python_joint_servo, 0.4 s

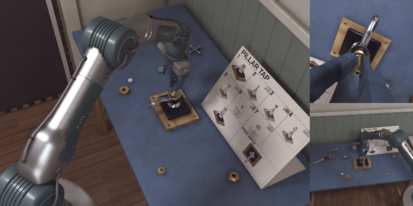R joints -12 53 73 0 53 26, 692 145 966, 0 0 -100, 23 97 0, 12. Torso joints 270. Base. Camera -28 -489 2000, 45 46 -77, 71 -71 -1
arm.servo_j([-0.215, 0.926, 1.280, 0.001, 0.933, 0.451])
arm.gripper.move(0.012)
torso.move(0.270)
base.move(0.000, 0.000, 0.000)

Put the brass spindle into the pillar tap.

arm.servo_j([-0.213, 0.934, 1.266, -0.009, 0.943, 1.345])
arm.gripper.move(0.000)
